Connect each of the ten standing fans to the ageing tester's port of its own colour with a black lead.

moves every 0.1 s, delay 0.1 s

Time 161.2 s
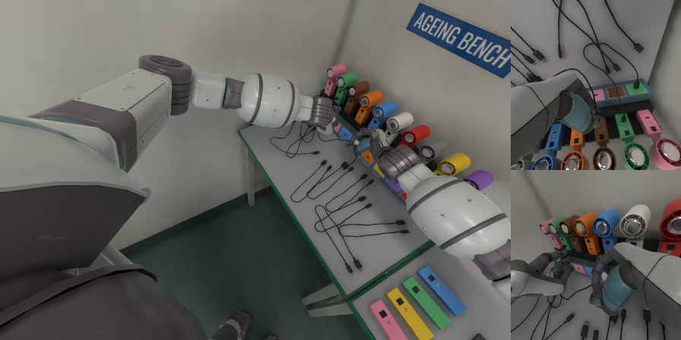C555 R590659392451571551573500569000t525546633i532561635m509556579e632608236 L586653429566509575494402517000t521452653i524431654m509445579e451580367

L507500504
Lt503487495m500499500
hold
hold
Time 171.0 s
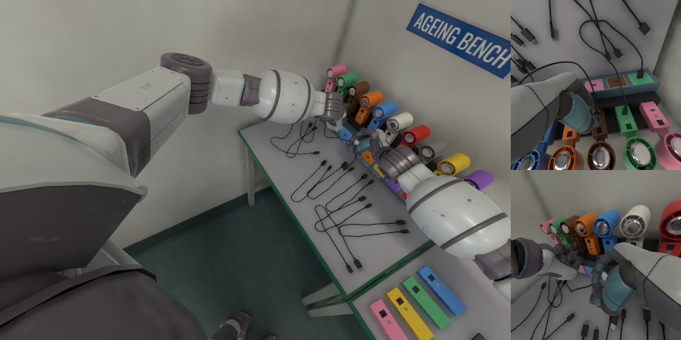C555 R591659392451571551573500569000t525546633i532561635m509556579e632607237 L594653433565509575493402519000t521450651i525430654m509444579e459579368

L503499502
L502499501
L501500501
L499500500
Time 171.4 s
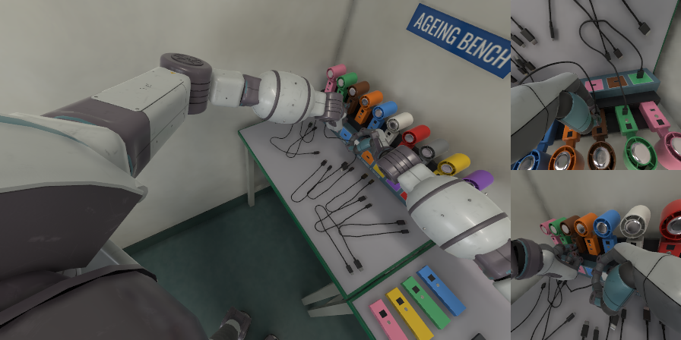C555 R591659392451571551573500569000t525546633i532561635m509556579e632607237 L593653433565509575493402519000t521451651i525431654m509444579e458579368

L498500499
L498500499t506470486
L498500499
hold
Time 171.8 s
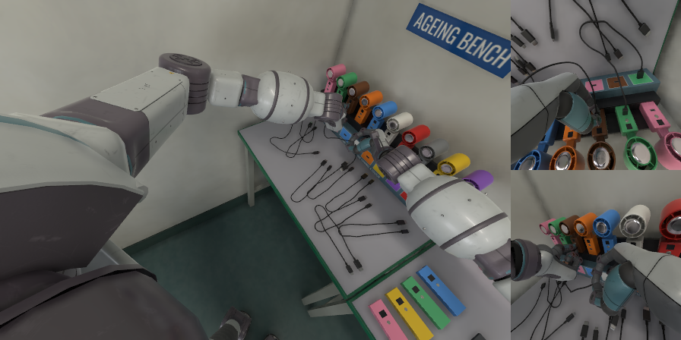C555 R591659392451571551573500569000t525546633i532561635m509556579e632607237 L593653432565509575492402518000t521451652i525431654m509444579e458580368

hold
L500499500t505472488i505529486
L501499501t503481492i503521491
Lt501493498i501507498
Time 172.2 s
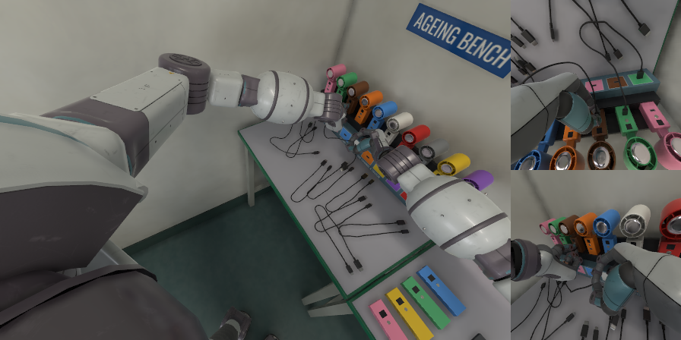C555 R591659392451571551573500569000t525546633i532561635m509556579e632607237 L593653432565509575492402518000t521451652i525430654m509444579e458580368

Lt501500500i501500500
Lt501500500i501500500
L500500500t500500499i500500499
Lt500501499i500500499
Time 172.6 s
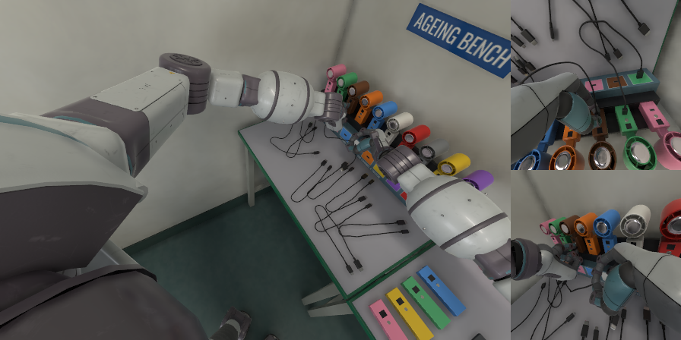C555 R591659392451571551573500569000t525546633i532561635m509556579e632607237 L593653433565509575492402518000t521453652i525428655m509444579e458579368

Lt500503500i499498500
Lt501508501i499493500m500501503
Lt500510501i498491500m500501504
Lt500508501i499494500m500501509
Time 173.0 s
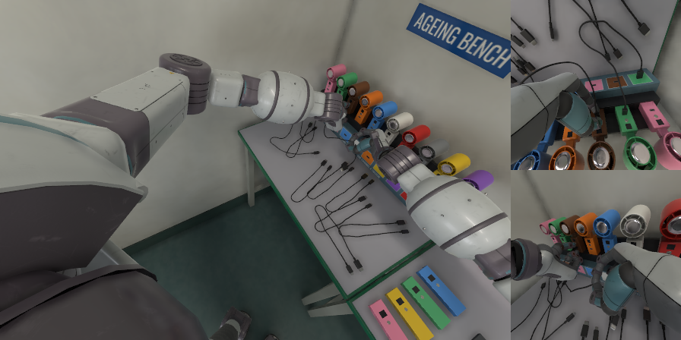C555 R591659392451571551573500569000t525546633i532561635m509556579e632607237 L593653433565509575492402518006t521460652i524422654m509445582e458580368

Lm500500505
hold
L500499498m500500503
L494496491
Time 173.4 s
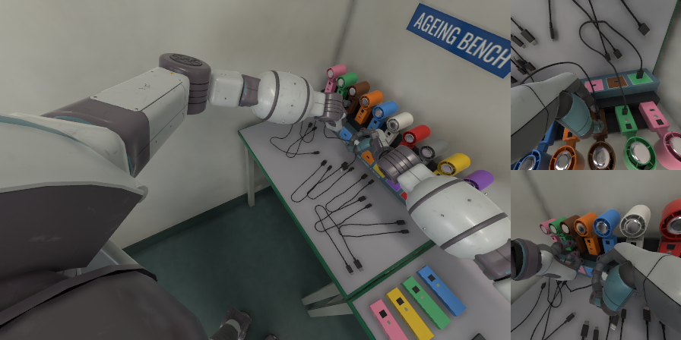C555 R591659392451571551573500569000t525546633i532561635m509556579e632607237 L593653432565509575492402518011t521464653i523420654m509445587e458580368

L487491482
L478481475m500500503
L472472473499499499500
L469468474493492495500m500500502
